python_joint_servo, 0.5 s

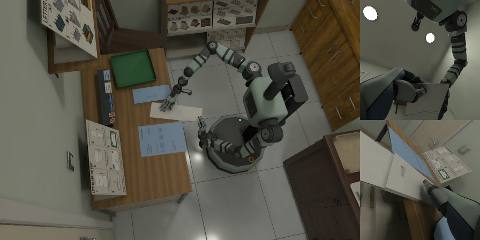R joints 94 51 66 92 21 2 -87, 591 -189 799, 16 11 -98, 77 60 19, 25, tips 47 87 62, 23 121 81, 4 129 85, -15 121 82. L joints 22 8 116 56 -48 -81 -108, 410 -54 810, 21 -95 23, 10 -22 -97, 0, tips 13 -41 102, 19 -51 105, 5 -51 105, -8 -36 47. Torso joints 647. Base. Camera 804 616 2589, -13 -35 -93, -98 19 7
right.servo_j([1.638, 0.884, 1.149, 1.608, 0.362, 0.029, -1.515])
right.gripper.move(0.025)
right.move_thumb(0.047, 0.087, 0.062)
right.move_index(0.023, 0.121, 0.081)
right.move_middle(0.004, 0.129, 0.085)
right.move_ring(-0.015, 0.121, 0.082)
left.servo_j([0.376, 0.145, 2.030, 0.974, -0.837, -1.415, -1.890])
left.gripper.move(0.000)
left.move_thumb(0.013, -0.041, 0.102)
left.move_index(0.019, -0.051, 0.105)
left.move_middle(0.005, -0.051, 0.105)
left.move_ring(-0.008, -0.036, 0.047)
torso.move(0.647)
base.move(0.000, 0.000, 0.000)

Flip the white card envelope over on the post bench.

right.servo_j([1.655, 0.867, 1.141, 1.579, 0.403, -0.014, -1.512])
right.gripper.move(0.009)
right.move_middle(0.004, 0.116, 0.097)
left.servo_j([0.374, 0.105, 2.023, 0.945, -0.857, -1.403, -1.929])
left.move_thumb(0.013, -0.048, 0.098)
left.move_index(0.018, -0.046, 0.104)
left.move_middle(0.005, -0.045, 0.103)
